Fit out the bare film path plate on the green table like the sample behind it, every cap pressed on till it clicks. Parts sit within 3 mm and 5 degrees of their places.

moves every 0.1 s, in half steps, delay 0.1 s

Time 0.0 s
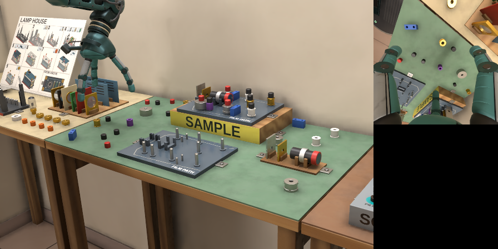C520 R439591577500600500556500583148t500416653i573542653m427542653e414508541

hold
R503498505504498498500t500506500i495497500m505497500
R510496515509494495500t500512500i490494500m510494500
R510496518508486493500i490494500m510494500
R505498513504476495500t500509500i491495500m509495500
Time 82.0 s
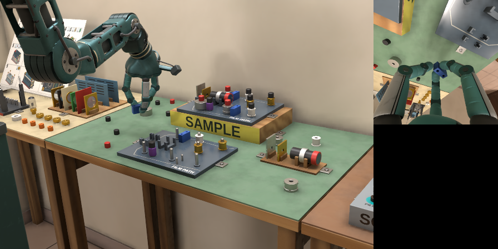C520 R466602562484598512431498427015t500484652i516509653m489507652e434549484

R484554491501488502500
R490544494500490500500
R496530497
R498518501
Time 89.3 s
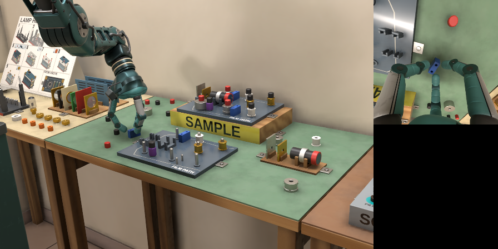C520 R460615559500600500439500579029t500477651i520511651m481511651e435536512

Rt500505499i494496498m507496498
R500502500t500499501i502501501m498501501
Rt500497501
hold
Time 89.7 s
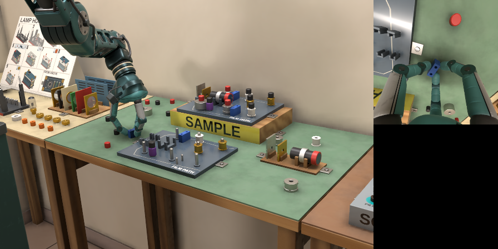C520 R460617559500600500439500579021t500480651i516509650m485509650e435535513

Rt500504502i496498501m504498501
Rt500504502i496498501m504498501
hold
Rt500507499i496498500m503498500
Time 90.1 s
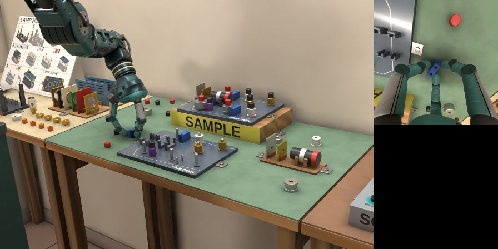C520 R460617559500600500439500579024t500479654i518510653m483510653e435535513

Rt500508499
Rt500509498
Rt500510497i496497499m504498499
Rt500512495i494496498m506497498
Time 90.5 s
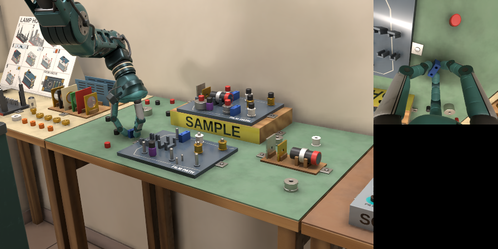C520 R460617559500600500439500579019t500484654i516509653m484509653e435535513

Rt500514493i493496497m507496497
Rt500515493i492495496m508495496
hold
Rt500515492
hold
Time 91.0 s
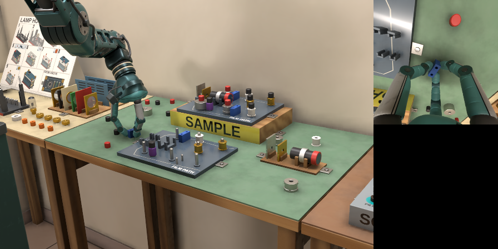C520 R460617559500600500439500579018t500484654i515509653m485509653e435535513

R500498500
R501486497
R505474493500498500500
R516462475500496500500
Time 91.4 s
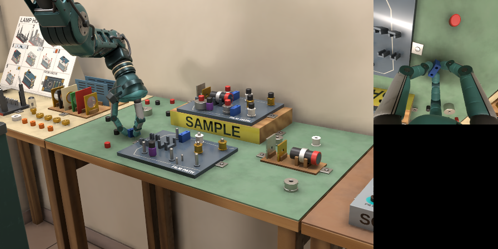C520 R460616559500600500439500579017t500484654i515509653m485509653e435536512

R529454453500492500500
R540456431500490500500
R548464417500490500500
R553476410499490498500
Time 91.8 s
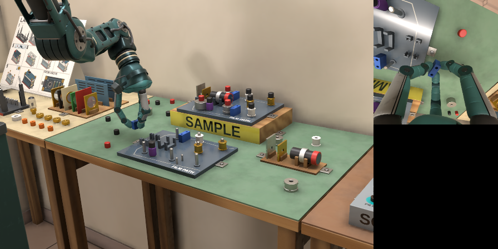C520 R465607550500600500435500576017t500484654i515509653m485509653e435543501

R555484409499490498500
R555490409497490499500
R553494410497490499500
R553500412499490498500
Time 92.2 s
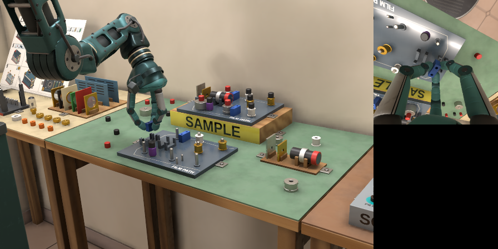C520 R477603531500600500430500571017t500484654i515509653m485509653e435549485

R552504415499490498500
R545508423499492498500
R537510434499492498500
R529516453499494498500
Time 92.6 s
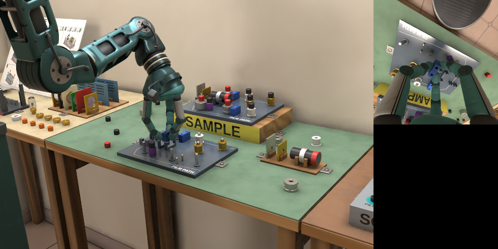C520 R487604514500600500425500566017t500484654i515509653m485509653e433551474

R520520466499494498500
R511518483
R504516491
R502510499
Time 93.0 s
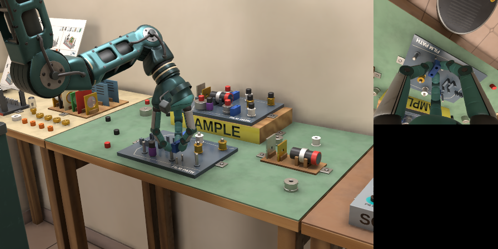C520 R492607506501600500422501563017t500484654i515509653m485509653e431552471

R500504500
hold
hold
R500502500501500502500
R502506499502498504500
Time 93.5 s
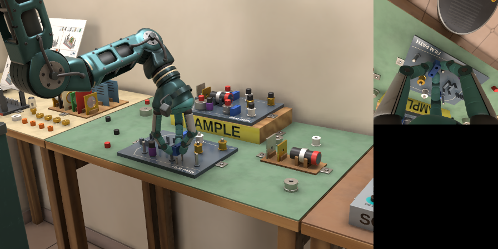C520 R492609506501600499422501563017t500484654i515509653m485509653e431552470

R502510499503498505500
R500512500
R500512500
R500512500
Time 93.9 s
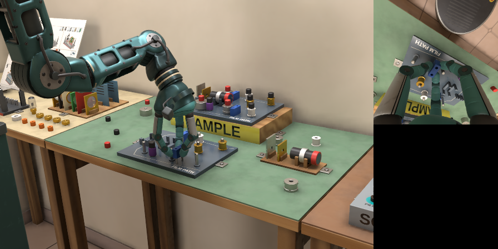C520 R492611506498600501422498562017t500484654i515509653m485509653e432552471

R500512500
R500512500
R500510500
R500512500
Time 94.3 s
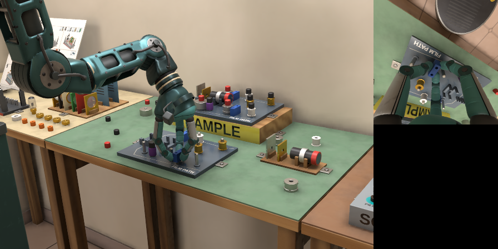C520 R492613506498600501422498562017t500484654i515509653m485509653e432552471

R500510500
hold
hold
R500500500t500511494i494497497m506497497
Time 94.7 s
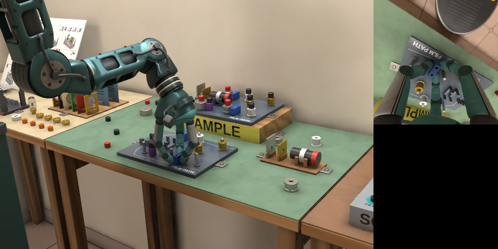C520 R492615506498600501422498562017t500484653i515509653m485509653e432552471

Rt500504498i498499499m502499499
R500498500t500499500i501500500m499500500
R500494500t500499500i501501500m499501500
R500484500t500499500i502501500m498501500
R504472498t500498500i502501500m498501500
R515464490500496500500t500494499i505503500m495503500
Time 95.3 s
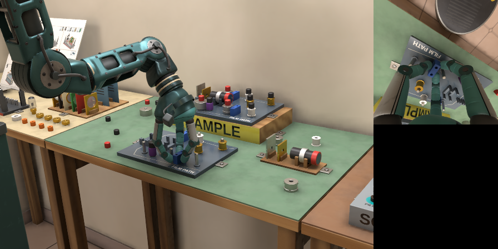C520 R492613506498600501422498562021t500482654i516509653m484509653e432552471

R532460480500492500500t500488498i510506499m490506499
R556464465499488498500t500487498i512507499m488507499
R575474455499488498500t500491500i508505500m492505500
R585484447500488500500t500496500i504502500m496502500
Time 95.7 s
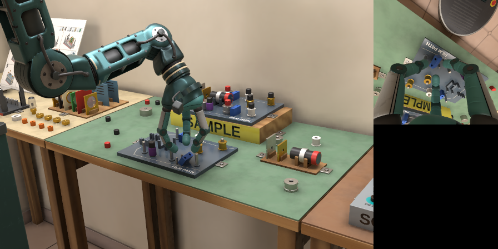C520 R499606502499600501418499558040t500471652i524514652m476514652e433552471

R590490444500486500500
R590494444499486498500
R589498445498486496500
R589502445501488497500
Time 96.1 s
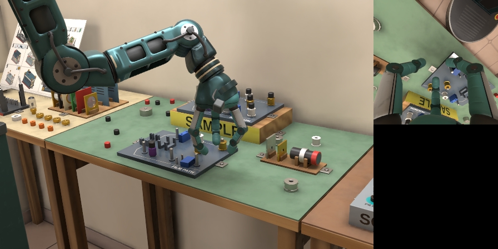C520 R517603490498600501413498550049t500467652i528516653m472516652e443550472

R589506445501488497500
R587508446499488498500
R583512451499486498500
R574514456499488498500
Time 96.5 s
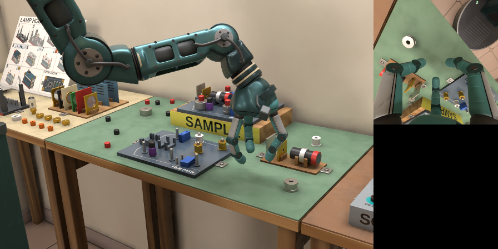C520 R536604479499600501409499542049t500467652i528516653m472516652e456546471

R561516462499490498500
R547518473499492498500
R532520480501492497500
R515520490
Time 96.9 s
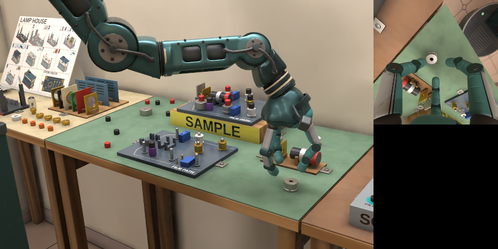C520 R549608471499600500406499534049t500467652i528516653m472516652e469540469

R504516495499498498500
hold
hold
R501500502
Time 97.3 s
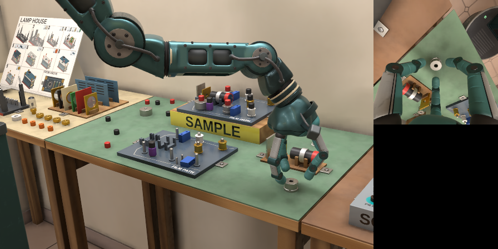C520 R551611469500600500405500532049t500467652i528516653m472516652e471538468

hold
hold
R498506501t500502500i497499500m502499500
R498514501t500505500i496497500m504498500
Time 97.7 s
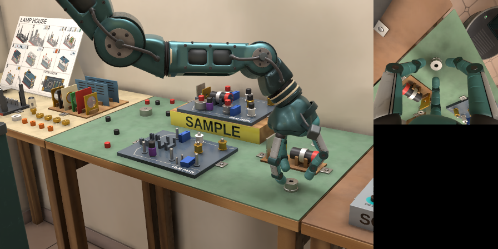C520 R552611470500600500405500532049t500467652i528516653m472516652e471538468

R498522501
R498524501t500504500i496497500m504498500
R498520501t500504500i496497500m504498500
R500514500t500504500i496497500m504498500
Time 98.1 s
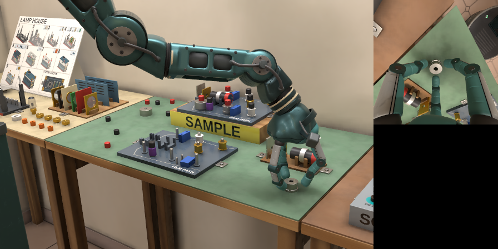C520 R551616470500600500405500532039t500473652i524514653m476514652e472537468

Rt500504500i495497500m504498500
R500502500t500504500i495497500m504498500
Rt500504500i495497500m504498500
Rt500504500i495497500m504498500
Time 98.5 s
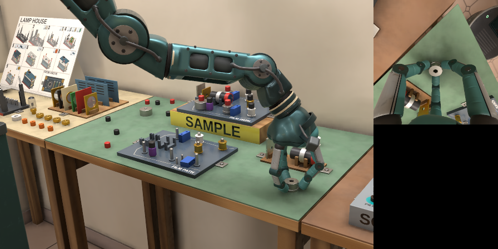C520 R551617470500600500405500532028t500477652i519511653m480511652e473537468

Rt500501500i497498499m502499499
Rt500504498i493496496m506496497
Rt500508497i489494494m510494495
Rt500509496i489494494m511493495
Rm511494495
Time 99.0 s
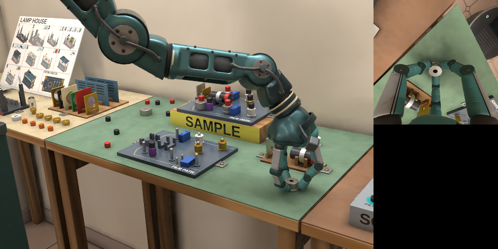C520 R551617470500600500405500532026t500478652i517510652m481511652e473537468

hold
hold
R496490502500496500500
R490478507500492500500
R468470520500486500500
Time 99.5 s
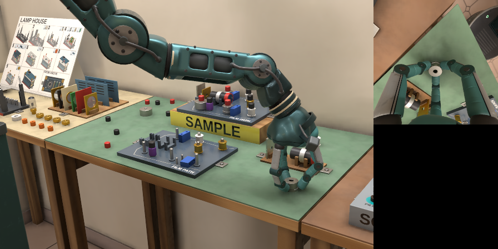C520 R551616470500600500405500531025t500479652i517510652m481511652e472537468

R444468535500480500500
R425468545500476500500
R417470552500474500500
R411476555500474500500
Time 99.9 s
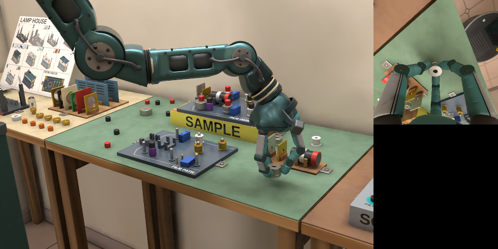C520 R541610476500600500402500518025t500479652i517510652m481511652e459545469

R412478557501476502500
R414480556501476502500
R414482556501476502500
R411486558501476502500
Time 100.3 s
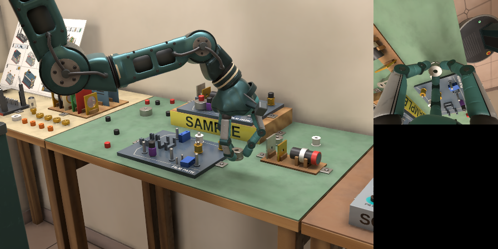C520 R523605488501600500400501500025t500479652i517510652m481511652e442550468

R412488557501476502500
R413492554500476500500
R417494552500476500500
R425498547501476502500
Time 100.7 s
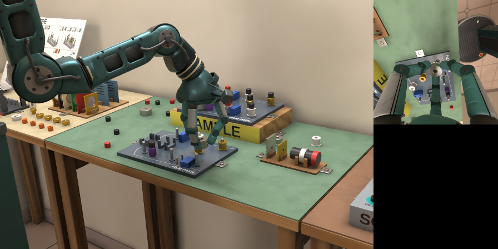C520 R504602499501600500402501483025t500479652i517510652m481511652e428552465

R440502540501478502500
R454508529501482502500
R468514522501486502500
R483516511501492502500
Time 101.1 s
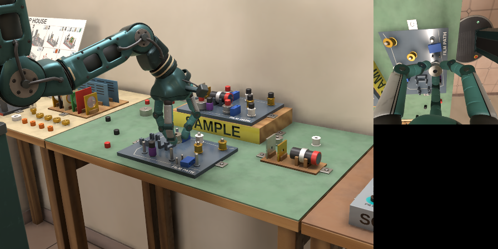C520 R490602508501600499406500467025t500479652i517510652m481511652e422552462

R493514504501496502500
hold
R502502499
hold
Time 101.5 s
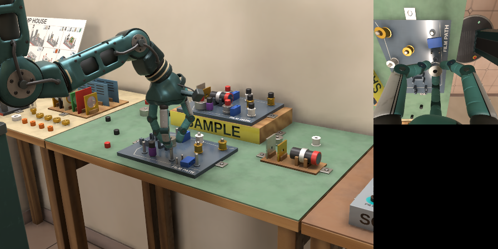C520 R488605509500600500407500463025t500479652i517510652m481511652e421552461

hold
hold
R502504499
R502508499
R502510499
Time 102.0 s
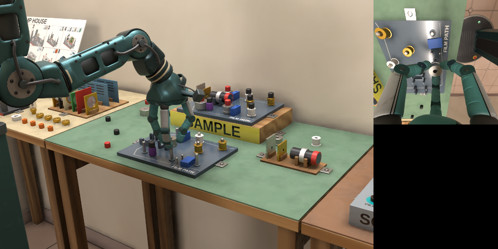C520 R488605509500600500407500463025t500479652i517510652m481511652e421552461

R500510500
R500510500
R500512500
R500514500
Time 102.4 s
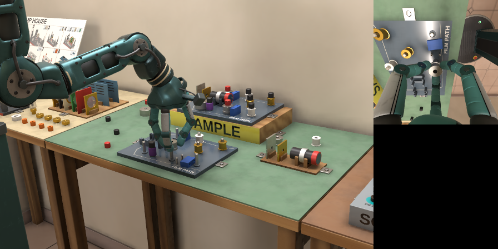C520 R488607509500600500407500463025t500479652i517510652m482511652e421552461

R500512500t500505498i493496497m507495497
R500512500m507495497
R500512500m507495497
R500512500m507495497
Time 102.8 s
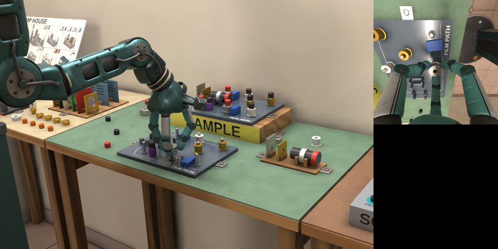C520 R488610509500600500407500463025t500479652i517510652m481511652e421552461

R500510500
R502510499
R502512499
R500510500
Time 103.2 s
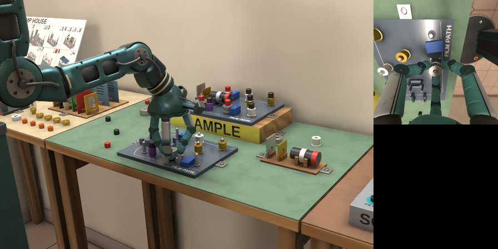C520 R488613509500600500407500463025t500479652i517510652m481511652e421552461

hold
hold
R500498500t500504499i495497498m505496498
Rt500501499i499499499m501499499
R499498503t500499500i501500500m499500500
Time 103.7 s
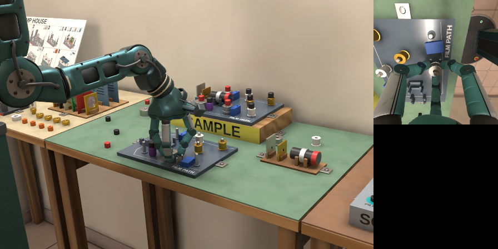C520 R488614509500600500407500463026t500479652i517510652m481511652e421552461

R499494503t500499500i501501500m499501500
R498482501t500498500i502501500m498501500
R497470504499498498500t500497500i502501500m497502500
R488462520499492498500
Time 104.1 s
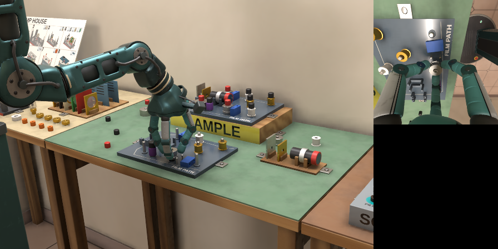C520 R488611509500600500407500463030t500477652i519511653m480512653e421552461

R476460540500486500500i503502500
R460466565501480502500
R450474584501478502500
R444484594500478500500
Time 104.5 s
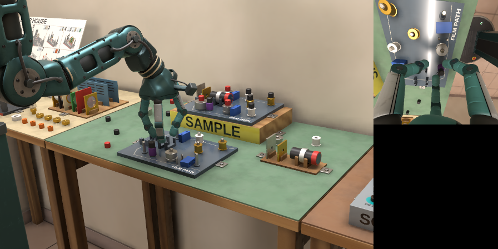C520 R482604519500600500412500453035t500474652i522513653m478513653e422552461

R443492597500480500500
R441498596501480502500
R442500595501480502500
R444502594501480502500
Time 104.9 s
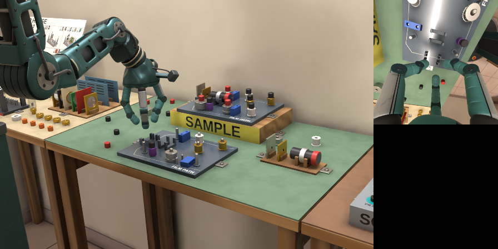C520 R470602539501600500420500440035t500474652i523513653m478513653e426552468

R445502596501482502500
R443506597501482502500
R443508597500480500500
R442510595502480499500
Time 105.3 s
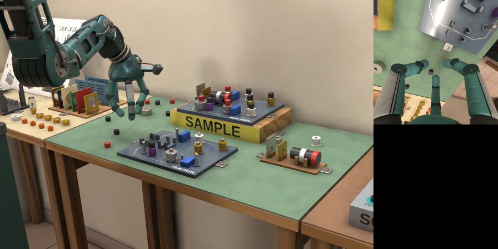C520 R458603559500600499429500430035t500474652i523513653m478513653e429550481

R442510595503480501500
R443514592501480502500
R447516590501480502500
R453518580501482502500
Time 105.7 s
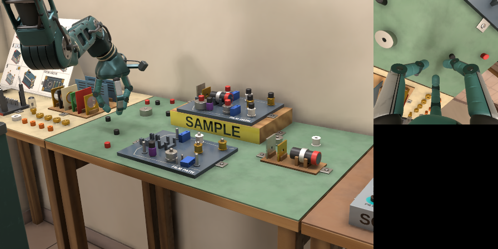C520 R446606579500600499440499420035t500474652i523513653m478513653e428545497

R458518569503484501500
R469520551502486499500
R477520537502486499500
R488518520501490502500
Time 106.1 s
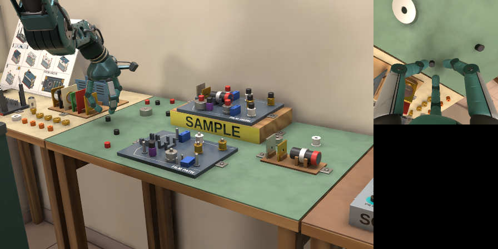C520 R438610592501600500449500414035t500474652i523513653m478513653e426537512

R495516507
hold
hold
R502500499
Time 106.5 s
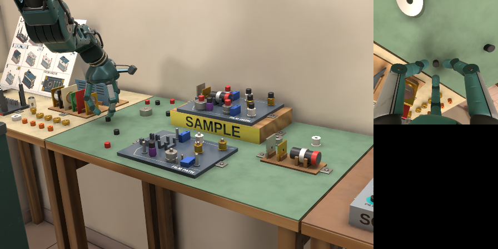C520 R436612594500600500452500412035t500474652i523513653m477513653e426534516

hold
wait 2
R500506500t500505500i495497500m505497500
R500512500
R500518500t500505500i495497500
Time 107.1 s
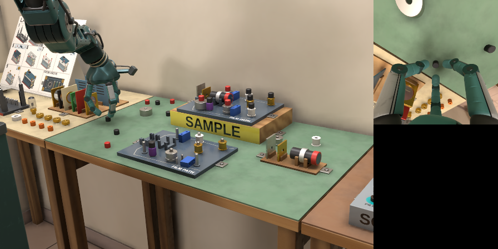C520 R437613594500600500452500412031t500477652i521512653m479512653e426534516

R502520499t500505500i495497500m505497500
R500516500t500505500i495497500m505497500
R500510500t500505500i495497500m505497500
Rt500505500i495497500m505497500
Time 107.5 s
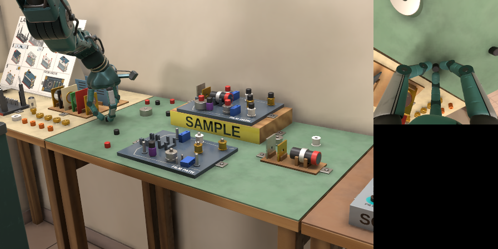C520 R437617594500600500452500412018t500483652i515509653m485509653e426533518

R500502500t500505500i495497500m505497500
Rt500501500i498499499m502499499
Rt500503498i494496496m506497496
R502500499t500507496i490494494m510494494
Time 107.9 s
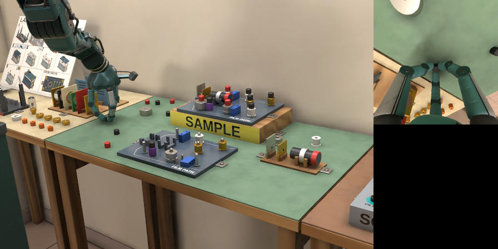C520 R437617594500600500452500412013t500485653i513507654m487507653e426532518

R504490495500502500500t500508496i489494494m510494494
R511478487500506500500
R529472469500512500500t500507497i491495495
R547472447500518500500t500506497m508495496
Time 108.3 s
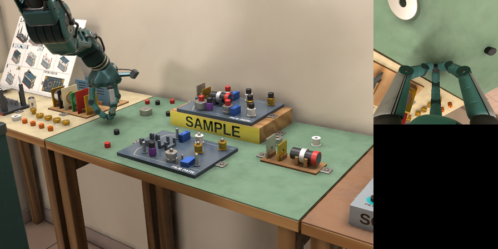C520 R438614592500600500449500414012t500486652i512507653m488507652e426535515

R561474428500520500500
R567476423500520500500
R571478421500520500500
R571480421499518498500
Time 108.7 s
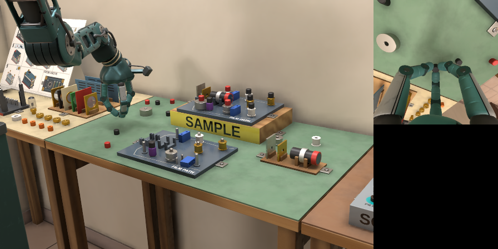C520 R451609577500600501438500422012t500486652i512507653m488507652e429544500

R572482418499518498500
R572484418498518501500
R572486418498518501500
R573488420499518498500
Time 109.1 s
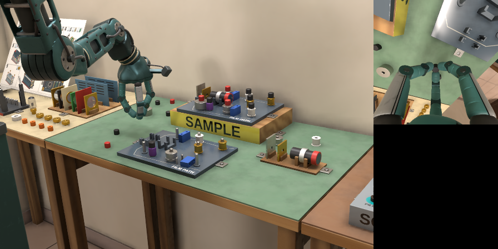C520 R466605560499600501428500431012t500486652i512507653m488507652e432549487

R573490420499518498500
R572490418499518498500
R572492418500520500500
R572492418500520500500
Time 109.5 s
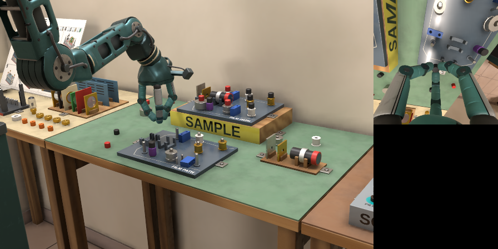C520 R482603543500600501419500441012t500486652i512507653m488507652e432551478

R571494421497520499500
R570496423497518499500
R560500431500518500500
R553504437499516498500
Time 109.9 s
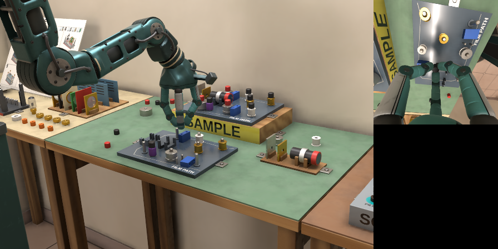C520 R496602527499600501412500453012t500486652i512507653m488507652e434551473

R541508453499514498500
R531512465499514498500
R517514482
R506514494500504500500
